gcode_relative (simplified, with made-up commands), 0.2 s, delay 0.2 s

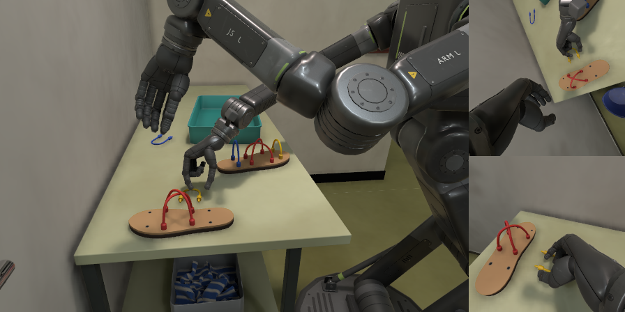R 567 99 41, -6 49 -87, 99 12 0, 16, tips 15 25 124, 15 68 126, 6 44 75, -10 40 66, -22 39 60. L 590 265 264, 14 51 -85, -50 77 39, 27, tips 15 -26 124, 21 -68 125, 4 -68 125, -12 -69 122, -28 -71 109. Base. Camera 412 790 454, 8 -90 -42, -100 -9 1

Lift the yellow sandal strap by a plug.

T1 G91 G1 X-0.4 Y1.8 Z-7.1 A0.0 B0.0 C0.0 S15.2
T2 G91 G1 X0.0 Y0.0 Z0.0 A0.0 B0.0 C0.0 S27.1
